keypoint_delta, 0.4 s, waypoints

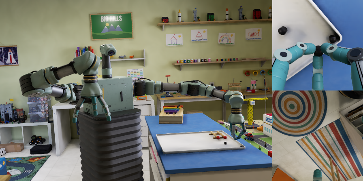R -197 227 1080, 0 100 0, 85 0 53, 142, tips 0 -82 147, 71 41 147, -71 41 147. L 593 487 1522, 0 100 0, 98 0 -18, 11, tips 0 15 146, 11 -6 147, -12 -6 147. Base. Camera 557, -1 11 99, 100 5 0

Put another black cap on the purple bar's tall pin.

R499498503500501500500501500 L500499502489501503510501499t500494498i492505496m508505496 B449535554
